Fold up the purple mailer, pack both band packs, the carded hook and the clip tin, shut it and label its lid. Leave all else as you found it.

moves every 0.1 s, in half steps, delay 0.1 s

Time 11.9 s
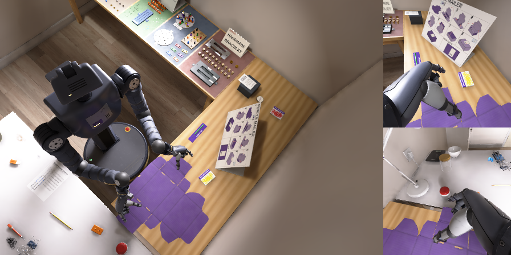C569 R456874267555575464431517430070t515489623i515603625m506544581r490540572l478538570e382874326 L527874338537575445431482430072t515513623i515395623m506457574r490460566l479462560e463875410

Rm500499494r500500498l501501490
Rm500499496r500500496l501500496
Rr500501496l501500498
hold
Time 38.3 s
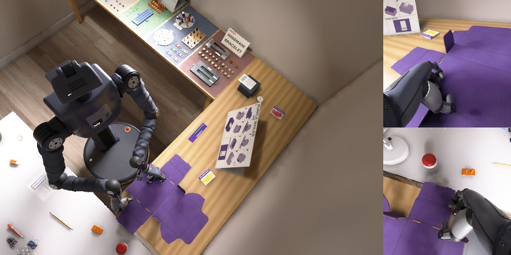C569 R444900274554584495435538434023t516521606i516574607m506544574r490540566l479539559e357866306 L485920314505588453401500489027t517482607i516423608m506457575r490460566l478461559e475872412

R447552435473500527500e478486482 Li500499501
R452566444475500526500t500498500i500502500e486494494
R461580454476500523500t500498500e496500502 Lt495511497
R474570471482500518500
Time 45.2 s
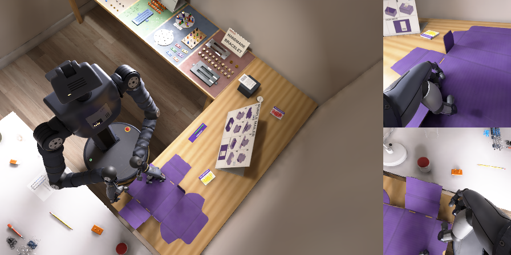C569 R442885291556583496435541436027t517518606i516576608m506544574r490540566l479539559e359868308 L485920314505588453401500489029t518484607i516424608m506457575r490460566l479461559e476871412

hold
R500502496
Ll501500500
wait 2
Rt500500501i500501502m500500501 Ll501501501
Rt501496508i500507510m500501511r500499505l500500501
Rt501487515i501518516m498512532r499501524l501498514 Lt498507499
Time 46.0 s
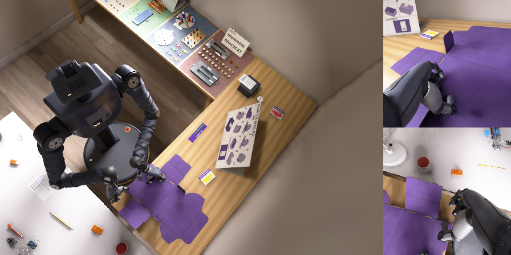C569 R442885291556583496435541436028t516518607i516577609m506543575r490540566l479539559e359868308 L485920314505588453401500489029t518484607i516424608m506457575r490460566l479461560e476871412

Rt500477516i503524514m498541547r496528550l499510538
Rt498475509i504518507m498554539r496557550l494542547
Rt500483502i504508501m500545518r498559530l491562529
Rt498492499i503504499m500528503r501536508l494552507
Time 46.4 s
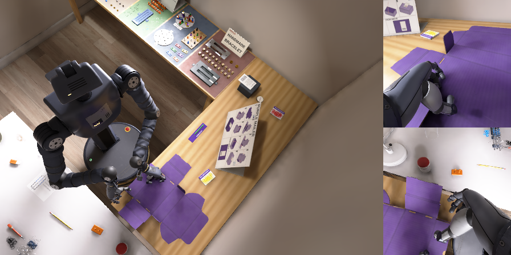C569 R442885291556583496435541436088t516493624i519603625m504587625r486577622l476561606e359868308 L485920314505588453401500489029t518484607i516424608m506457575r490460566l479461560e476871412

Rm500513499r501517498l499528494
Rr500510498l501511495 Ll500500499
Rr500507498l500505497
Rt500504501i500495501m500495500r500497499l500498501 L494512501t497509500i499498500l499500500
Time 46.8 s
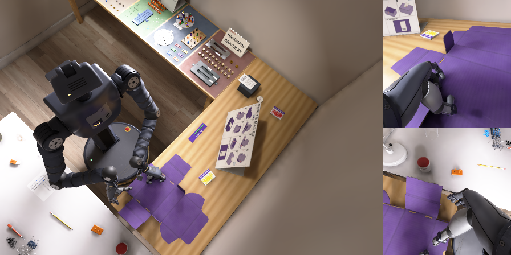C569 R442885291556583496435541436096t515488623i521606624m504606625r487605622l472602603e359868308 L485920314505588453401500489029t518484607i516424608m506457575r490460566l479461560e476871412

Rt500506501r500495500 L496492504500502500500
R501502497t500508501i500494501m500495500r500495500l500497502 L499472507497506499500t496510500i499495501
Ri500496500m500495500r500496500 L506456508493512499500t498504500i499497501
Rt500511502i500494501m500497500r500494500l500497501 L507454510489518501500t500497502i499497503
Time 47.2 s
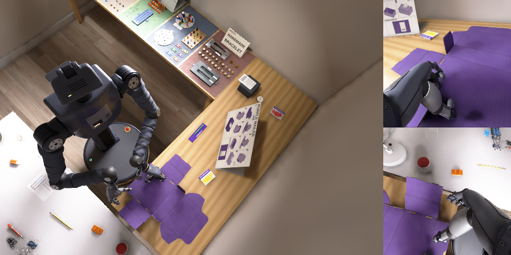C569 R442886290556583496435541436090t515495624i521599626m504600625r487601622l472598606e359868308 L484917315503588452400500493039t514493609i516421608m506457575r490460566l478461560e478871415

Rt500503500i500498500m500497500r500497500l500498501 L507458510488522499500t501494502e542484539
R507500501498496501500t500504500i500499500r500496500l500498501 L506460513488522499500t501495503i500498504l501500500e544482543
R521500503496488504500t500515500i499493501m500495500r500498500 L505460515487522502500t501499503
R538500508492478506500t500499500i500499500m500499500r500497500l500498501 L503464519487524502500t500501503i500498504
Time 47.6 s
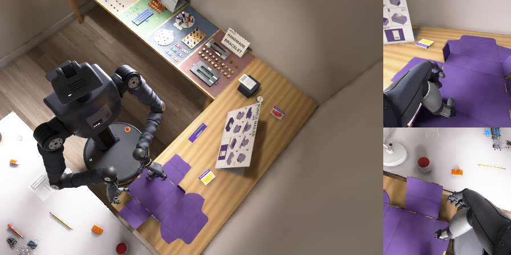C569 R443885291556583497436540434080t515501625i521596626m504597625r488595622l472596607e360867307 L486907317495583445400500508036t515488611i515418612m506457575r490460566l479461560e487867424

R554500513489470510500t500510500i500494500m500495500 L504466521487524502500t500502503
R562502516487468511500t500494499i500502499r500497500l500498501 L503468523487522502500t500502504i500497505
R562506516487466511500t500495499m500499500r500498500 L502470526487522502500
R559510515487466511500t500505500i500497500m500496500r500498500l500498501 L501474529487524500500t500502505i500497505
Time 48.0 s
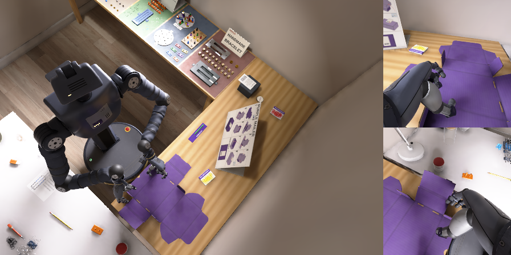C569 R454886294550587501450530419070t515507625i521591626m504592625r488592621l472594608e371866304 L486900322484578439403500525040t515491616i515415617m506457575r490460566l479461560e494862435

R559514515487466511500t500498500i500498500m500498500e545486482 L498476532487524500500t500501503
R559518515487466511500t500504500r500498500l500498501 L496482533487524502500t500504505i500498504
R556522514487466511500t501513499i500494500m500496500 L496486533487522502500e528460551
R554528513487466511500t500499500i500501500m500499500r500497500l500498501 L496492536487522502500t500504504i500498504e523460551
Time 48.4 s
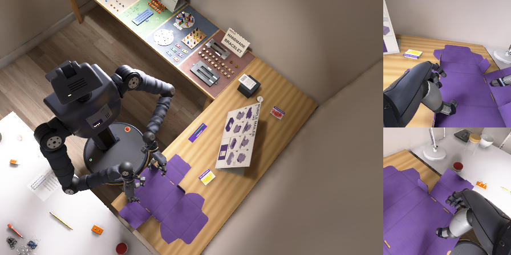C569 R467889297541591505470518406068t515507625i521590626m504590625r488591621l472591608e380863301 L485895328473572436409503541045t515494621i515411622m506457575r490460566l479461560e500855447

R552532514487464511500t500508500i500495500m500495500 L496496536487524502500t501502503
R549536513488464513500t499493499i500500499m500499500r500497500l500498500 L493504535489524501500t502503502i500497502
R547540512487466511500t500496499l500499500 L491512531488522499500
R543546510487468511500t500496500i500501500m500499500r500498500l500498500 L491524527487522502500t499503500i500497500
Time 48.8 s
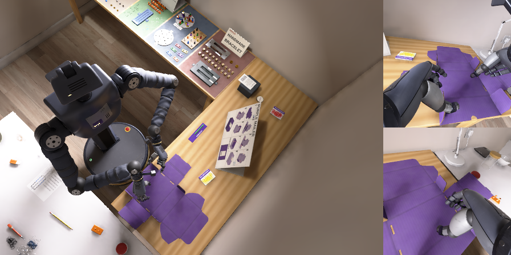C569 R477897300531595505495507400060t515512625i521586625m504586625r488588621l472589609e387861300 L483894336462566436417506556050t516498625i515408626m506457575r490460566l479461560e502848457

R541552511489468510500t500499500i500499500l500499500 L491532518489520501500
R537558511492474506500t500501500i500498500m500498500r500498500l500498500e525496505 L492540511493514499500
R529562508495486503500e521500510 L495544503496506500500
R515558504498496501500 L499544498498502501500
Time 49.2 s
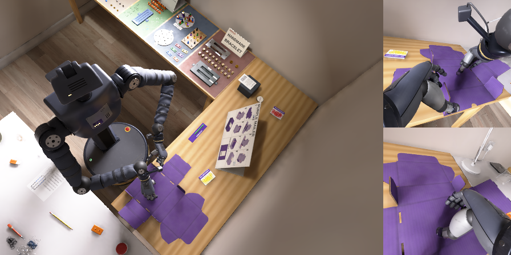C569 R485908302524597504515500401061t515509624i521585625m504585625r488586621l472587609e393860302 L481901339454562437425511565054t515500624i515406625m506457575r490460566l479461560e497851460

R505552502i500499500 L500544496
R501540502 L504540494
R499528503 L506532490498500501500
R499528503 L508524489
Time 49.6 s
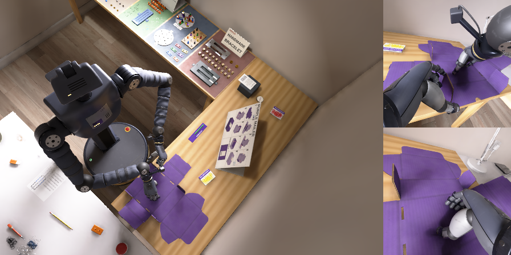C569 R487916302525597502516498401060t515510624i521584625m504584624r488584620l472586609e394862304 L481910338453561436425511565054t515500624i515406625m506457575r490460566l479461560e492856458

R498528501 L509514491
Rr499501502
Rm500502502
Rr499502502
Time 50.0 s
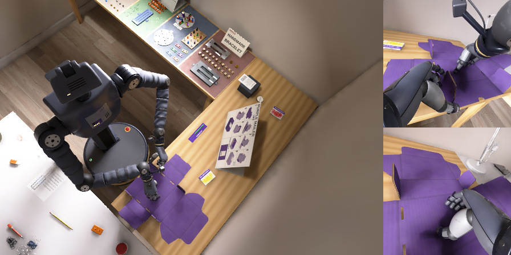C569 R487916302524597501516497401060t515509624i521584625m504583624r488584620l472586609e394862304 L482912337453561436425511565054t515500624i515406625m506457575r490460566l479461560e491858458

Rr499502502 L511494490499500503500
L522484478495502507500
Rm499503502r499503502 L531474469491502509500
L535468467487502511500
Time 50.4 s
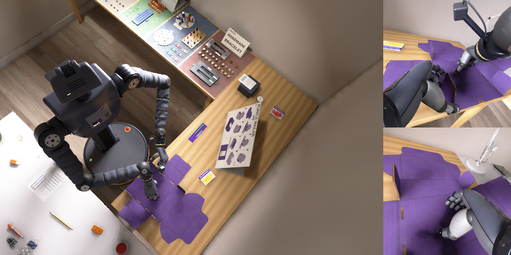C569 R487916302524597501515497401060t515509624i521584625m504584625r488584621l472586609e394862304 L484910335451557435425511566058t515505624i515406625m506457575r490460566l479461560e493857456

L537468463487500511500t500494501
Rr499502502 L541472461t500493501
L544478458t499492501
L546486459500500500500t498491501
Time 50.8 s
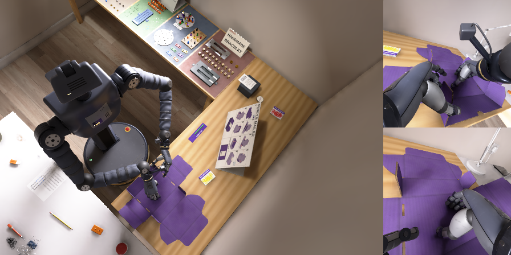C569 R488916302525597500516496401061t515510624i521584625m504586626r488586622l472586609e394862305 L491903328447550431425511565059t517506624i515406625m506457575r490460566l479461560e497856451

Rm499500501 L547496461t497490501
Rr498501501 L544506462t496490501
hold
Rm499499501r498500501 L498508501t493492501
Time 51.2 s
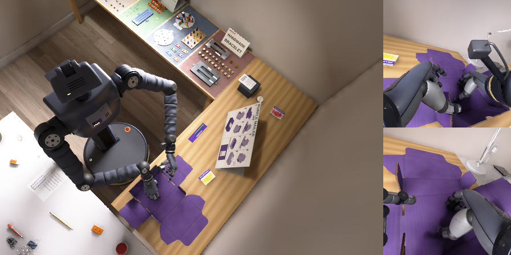C569 R488916302525597500516496401061t515509624i521584625m504586626r488586622l472586609e394862305 L498901321447549431425510565054t519501624i515406625m506457575r490460566l479461560e502854444

L474508524
L462514535t492496501
L457520539t492498500
Rm499499501 L458520541501500497500
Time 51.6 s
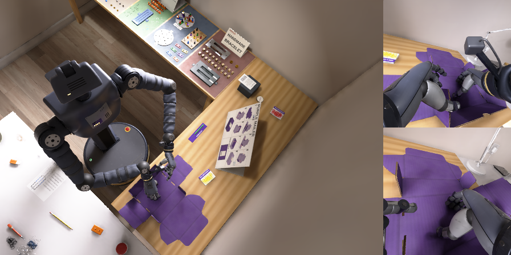C569 R488916302525597500516496401061t515509624i521584625m504585626r488585622l472586609e394862305 L492901327447550431425510565051t517497625i515406625m506457575r490460566l479461560e497856451

L465498533t493499499
Rr498501501 L477460521t497501500e513474529
L502442499503500501500t503504500e550454506
L536450473506498504500t504504500e572446475
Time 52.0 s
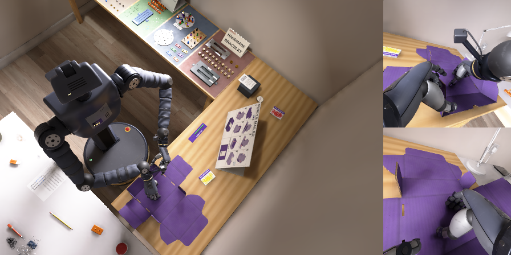C569 R488916302525597500516496401060t515509624i521584625m504585626r488585622l472586609e394862305 L485897334448551432425511565050t510497625i515406625m506457575r490460566l479461560e499851457

L563468452510494506500t504503500
Rm499498500r498501500 L581486439514492506500
L587502432516494505500
L585512428514494506500
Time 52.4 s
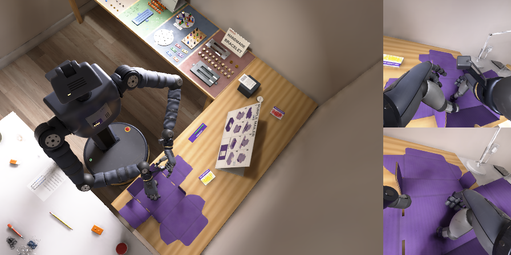C569 R488916302525597500516496401060t515509624i521584625m504585625r488585621l472586609e394862304 L499891324449554433422503562054t514500625i515406625m506457575r490460566l479461560e514841443

Rr498501501 L582520427515492508500
R492528502 L577530426517492507500
Rm499498501 L572538426516492505500
L566548427516492505500
